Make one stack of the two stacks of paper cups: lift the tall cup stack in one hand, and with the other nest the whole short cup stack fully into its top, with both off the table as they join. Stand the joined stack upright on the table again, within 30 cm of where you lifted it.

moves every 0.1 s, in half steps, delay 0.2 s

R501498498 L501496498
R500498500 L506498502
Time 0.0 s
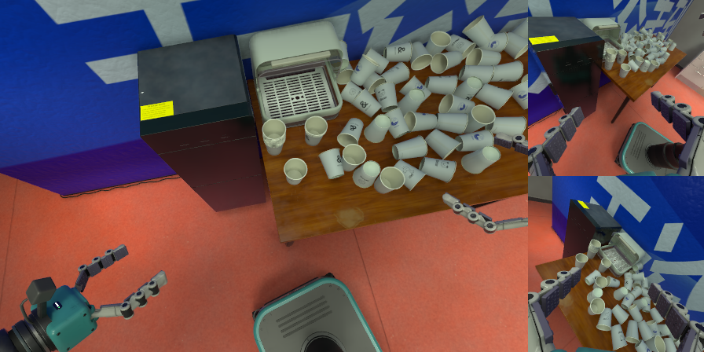C571 R582611291445545570564469570116e582511188 L436631255556556561583460460116e460526179

R497500501 L512500507
R490506509497498501500 L532508522503498503500
R480514516495496502500 L558516544504496506500
R470522524491494505500 L583524565505494509500
R462526529490492504500 L603530580506494511500
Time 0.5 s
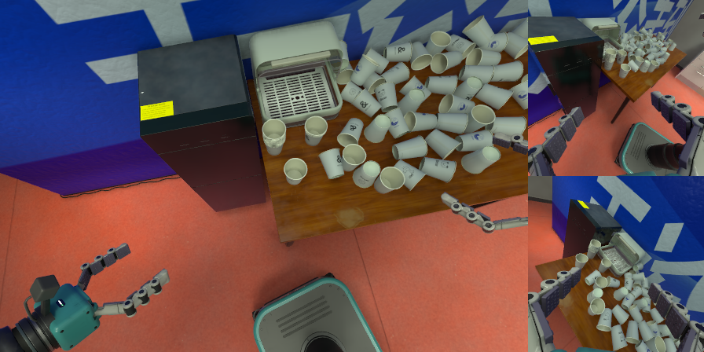C571 R581611291445546570564469570116e583511189 L438632256556556561583461460116e461526179

R458530532489492506500 L612534589505494513500
R456530532489490506500 L616536590507492514500
R454530531489492506500 L616536590508492512500
R454530533489490506500 L615536592508492512500
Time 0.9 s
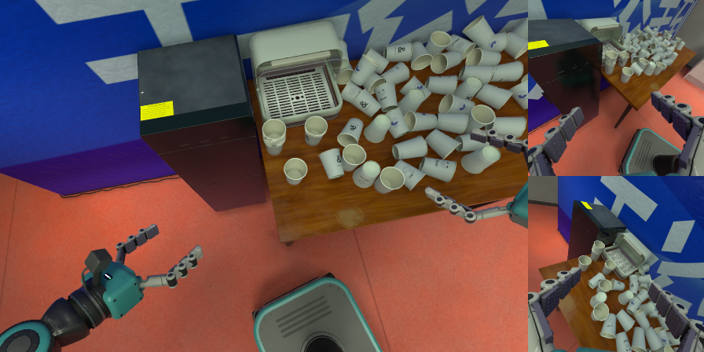C571 R575615296442548566562474574116e587512197 L452636267551557564586466462116e466526185

R454532533490490504500 L615536594508492512500
R454532533490490504485 L614538596508492512491
R454532531490492504500 L614540596508492512500
R454532531489492506473 L611542597508494512478
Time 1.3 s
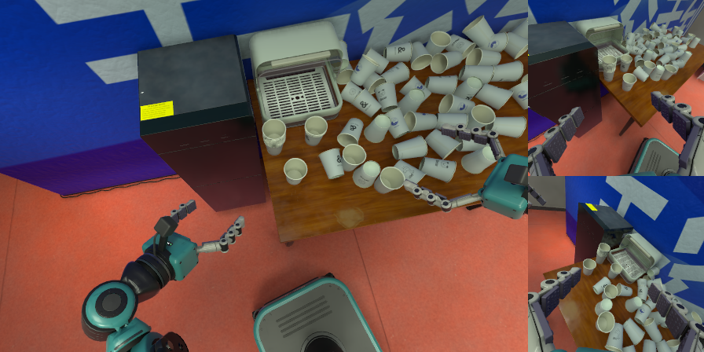C571 R568621301437550560559481578116e590514208 L470643282544558568590474465116e472528195

R453532530489492506500 L609542596508494512500
R453532530489490506500 L608542600508494512472
R453532530489490506500 L607544602508492512500
R453532530490490504500 L607544602508492512500
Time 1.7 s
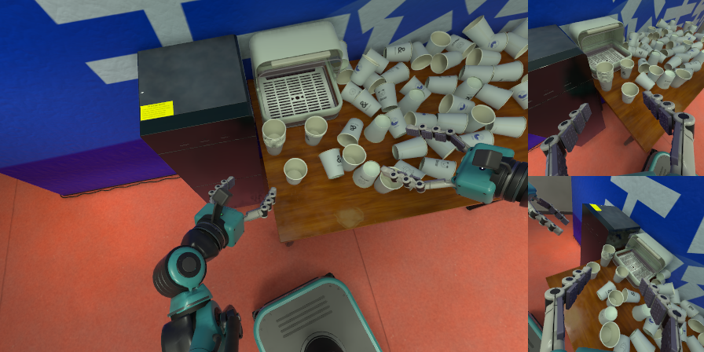C571 R560627307433551553556488582089e591518222 L489651300537558572593482467091e483535210

R454532531490492504500 L604546603508492512500
R455530529490492504500 L602546602508492512500
R459526526490492504500 L600548603508492512500
R465522520492494503500 L599548605508494512500
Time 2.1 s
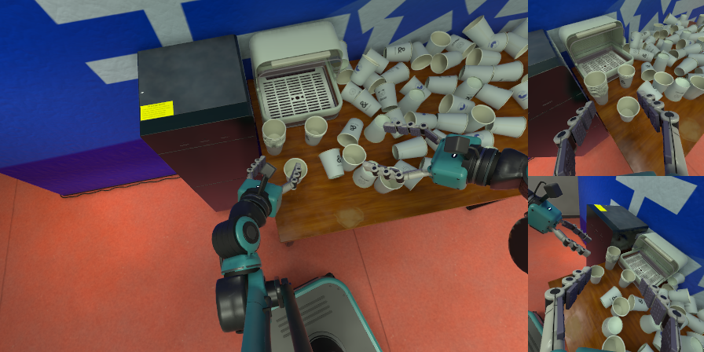C571 R554632312429552548552494585089e590521229 L504657314531558575595488470079e492541218

R475514513495496502500 L591546597506494511500
L583540587506494511500
R493500501497498501500 L563530566
L542518544504496506500
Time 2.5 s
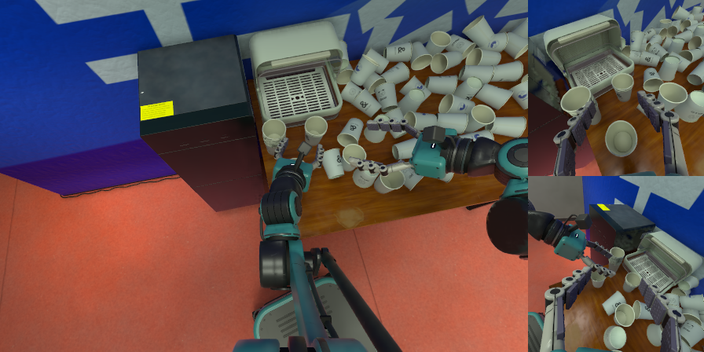C571 R548637316427553542549499587089e589525237 L521666332523557579596496474079e506554228

L521508522
L507502509
hold
hold
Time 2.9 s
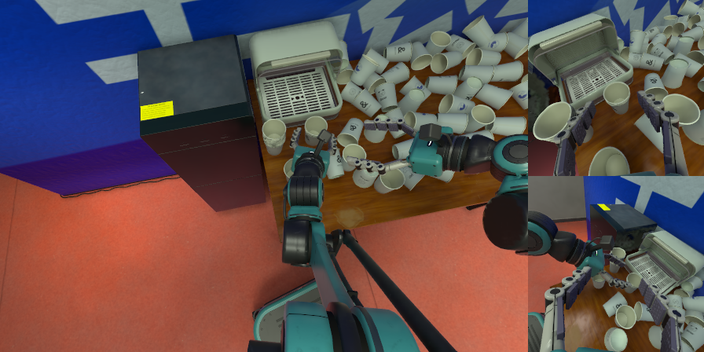C571 R547637316426553541549500587089e589525237 L528670339520556580597500476079e509558230

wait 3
R498494495 L499494497
L498492495
hold
hold
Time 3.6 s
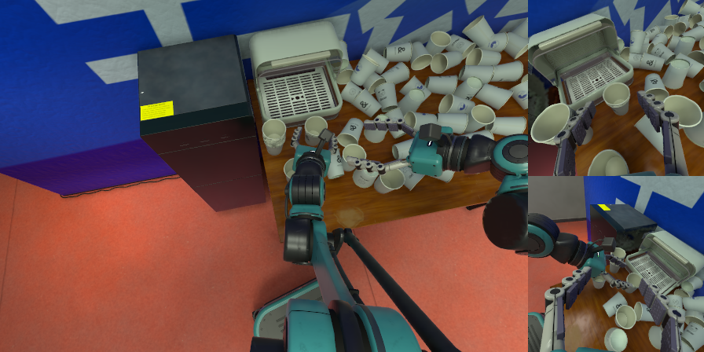C571 R547637316426553541549500587089e589525237 L528670340520556580597500476079e510558230

L499496497
R499496497
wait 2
L501504507
L504516517
L508536538
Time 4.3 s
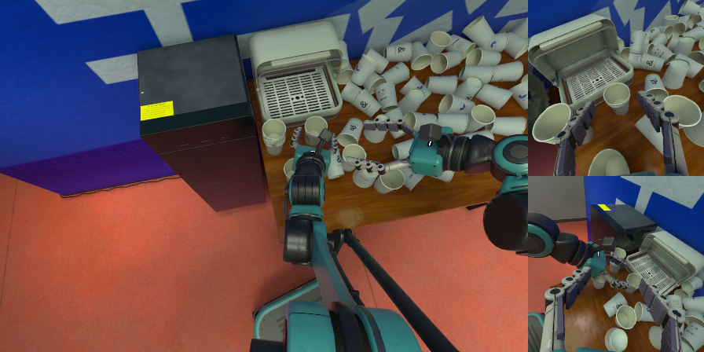C571 R547637316426553541549500587089e588525237 L528670339520556580597500476079e510558230

L512552555
L514558560
L513554556
L510538539
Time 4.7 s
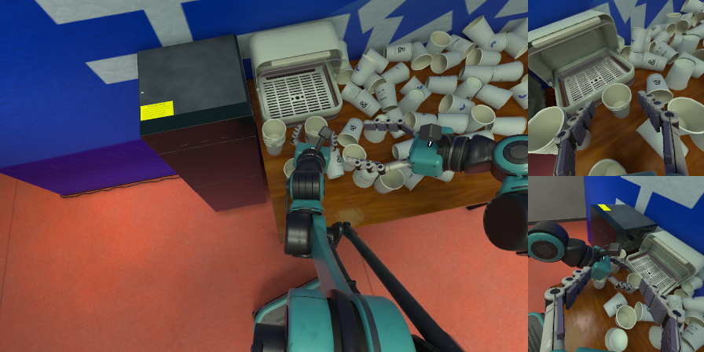C571 R547637316426553541549500587089e588525237 L529674344520556580597500476079e510564233

L505522524
L502508510
hold
hold
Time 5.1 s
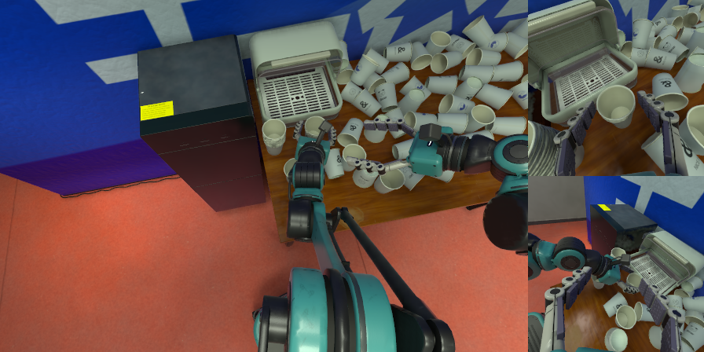C571 R547637316426553541549500587089e588525237 L531682352520556580597500476079e511573236

hold
L499496497500500500486
hold
hold
hold
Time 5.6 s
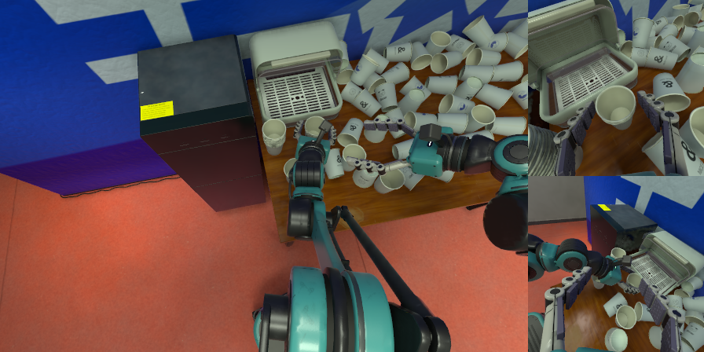C571 R547637316426553541549500587089e588525237 L531683352520556580597500476079e511574237

hold
hold
hold
hold
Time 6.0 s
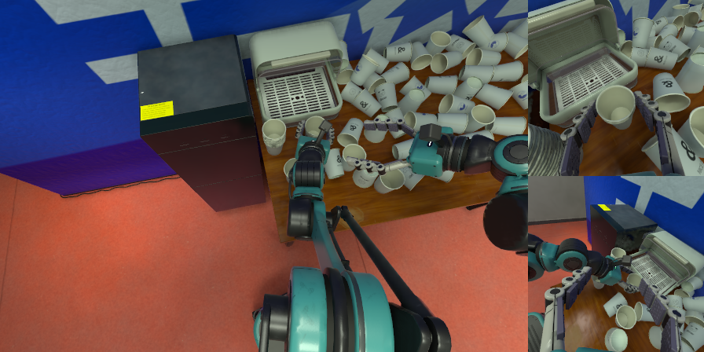C571 R547637316426553541549500587089e588525237 L531682352520556580597500476067e511574237

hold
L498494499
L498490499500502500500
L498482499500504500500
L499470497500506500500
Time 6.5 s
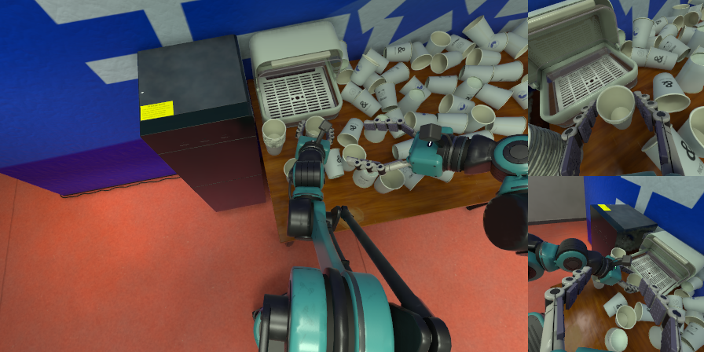C571 R547637316426553541549500587089e588525237 L531682352520556580597500476066e511574237

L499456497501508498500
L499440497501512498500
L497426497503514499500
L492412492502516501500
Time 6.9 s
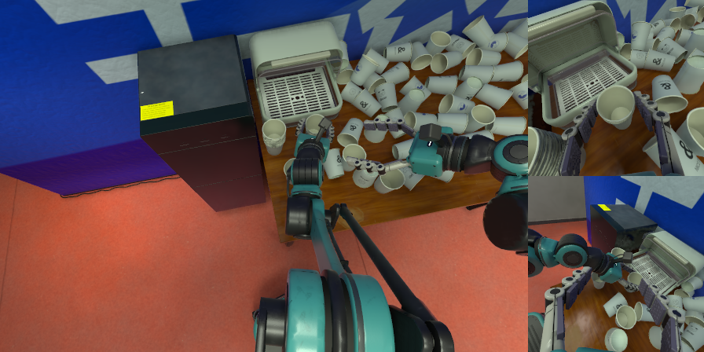C571 R547637316426553541549500587089e588525237 L531679353522556580596500473065e510571236

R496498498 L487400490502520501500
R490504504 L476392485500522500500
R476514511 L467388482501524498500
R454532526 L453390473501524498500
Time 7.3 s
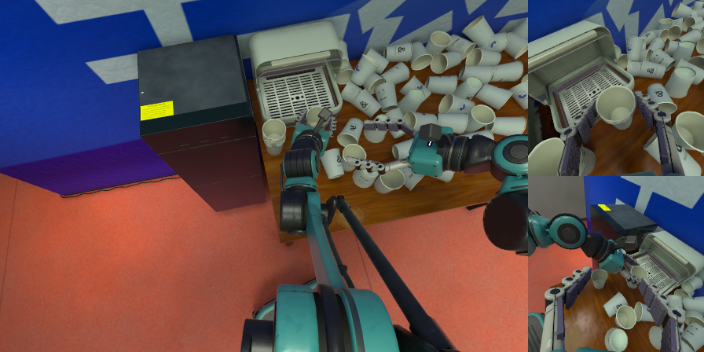C571 R547637316426553541549500587089e588525237 L530667352528556578594500466067e507562232

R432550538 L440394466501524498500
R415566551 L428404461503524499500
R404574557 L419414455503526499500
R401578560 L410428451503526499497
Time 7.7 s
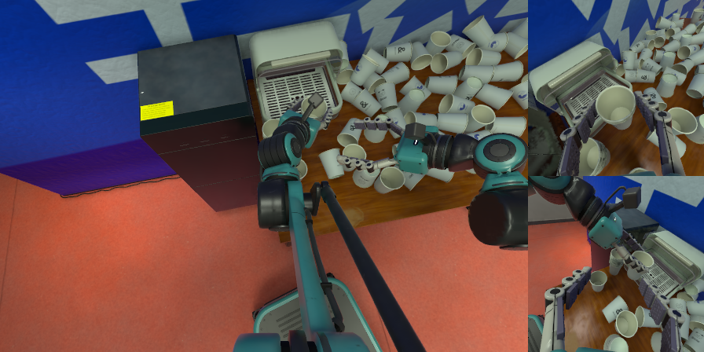C571 R541641320426553541549500587089e586529242 L524651349538557573589500454068e501550225

R399576559 L407438448500526500500
R404574557 L407450448500522500500
R410568553 L414460451500520500500
R428554541 L430470460501516498500
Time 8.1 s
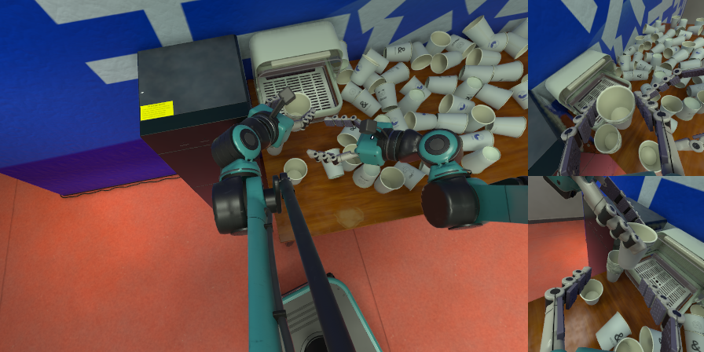C571 R526653329426553541549500587089e578540255 L511639342548556568582500442066e492542219

R446538529 L446478469501514498500
R469522517 L465484479
L479488487
hold
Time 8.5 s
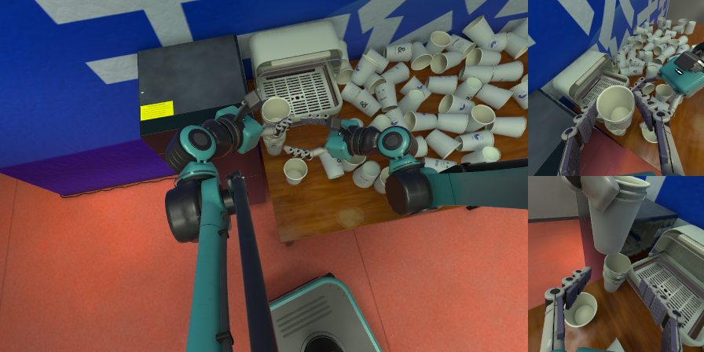C571 R514663337426553541549500587089e570551262 L499634335554556562576500435065e486539215

hold
hold
hold
R496502500
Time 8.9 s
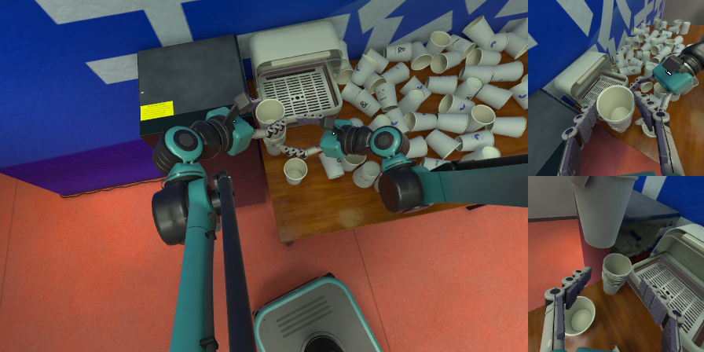C571 R512665338426553541549500587089e569552263 L496633334556556561574500433065e484539214

R490512504
R475532513
R463554521
R452568525
R450572527
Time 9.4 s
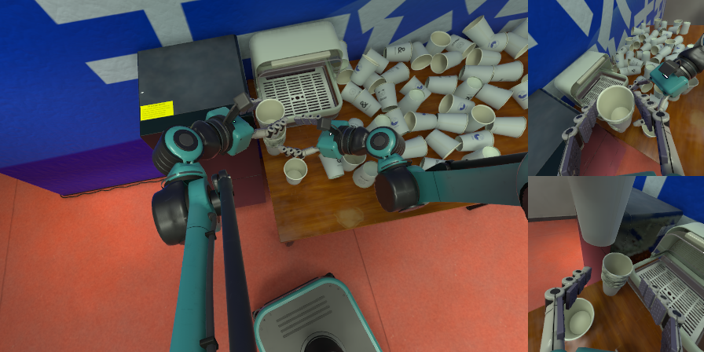C571 R510668340426553541549500587089e568554264 L496633334556556561574500433065e484539214

R456562523
R464548518503502499500
R476532511
R487518505
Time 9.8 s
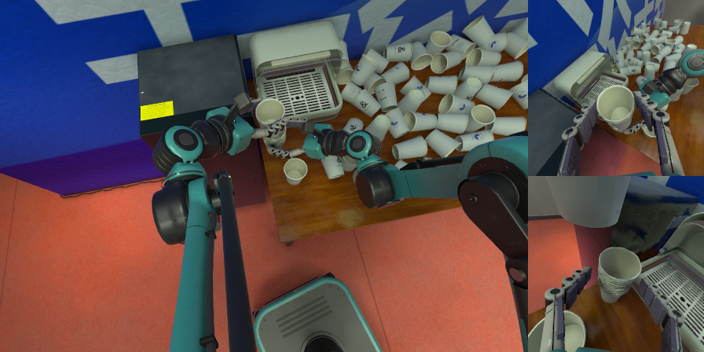C571 R503679344426553541549500587089e563565269 L496633334556556561574500433065e484539214

R493506501500500500500
hold
hold
hold
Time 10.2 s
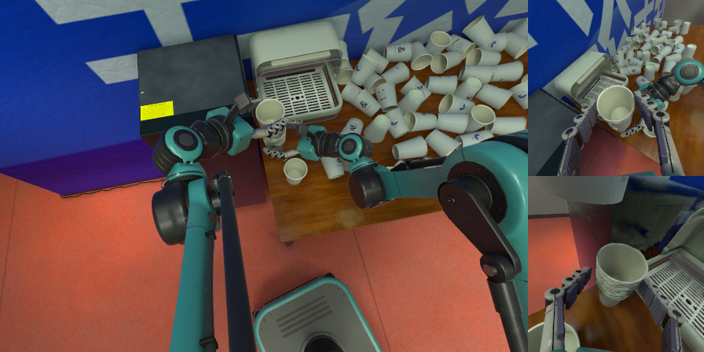C571 R500683345426553542549500587089e561570270 L496633334556556561574500433065e484539214

R501496498500500500476
hold
hold
hold
R499498497
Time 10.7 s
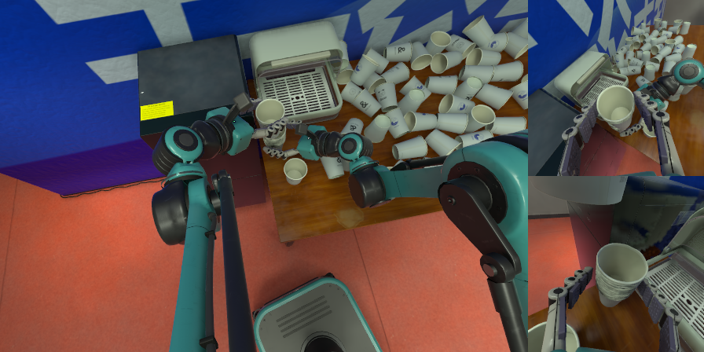C571 R500683345426553542549500587076e561570270 L496633334556556561574500433065e484539214

hold
R499498497500500500496
hold
hold
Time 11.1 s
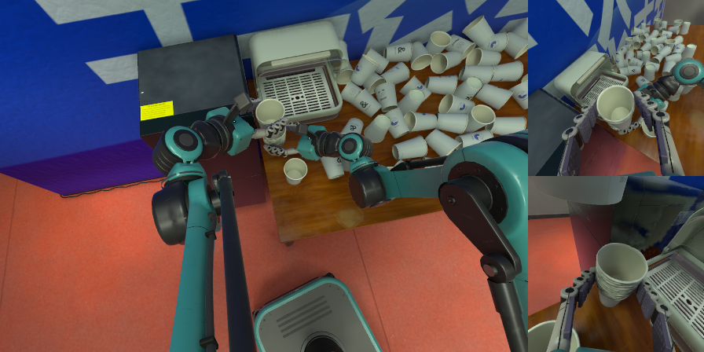C571 R500683345426553542549500587068e561570270 L496633334556556561574500433065e484539214

R498494499 L499496497
R498488499 L497496497500498500500
R497474497500498500500 L496494494500494500500
R498456490500494500500 L494490493500490500500
R494438474500492500500 L493486491500484500500
R489428454500490500500 L494484489502480501500
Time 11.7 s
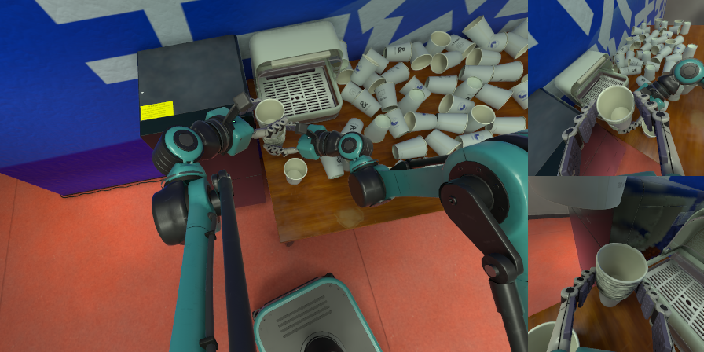C571 R500682346426553541549500587067e561569270 L496633334555556562575499434065e484539214

R484434439502490501500 L495484487502478501500
R481446431502490501500 L499484487502480501500
R485464444502490501500 L499488491500486500500
R488478460
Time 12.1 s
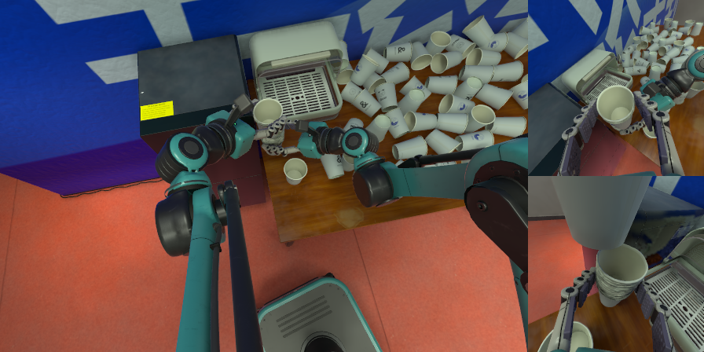C571 R499672340424553538545500589067e561560266 L495631333549556567581500441065e486535211

R494488478 L499496497
hold
hold
hold
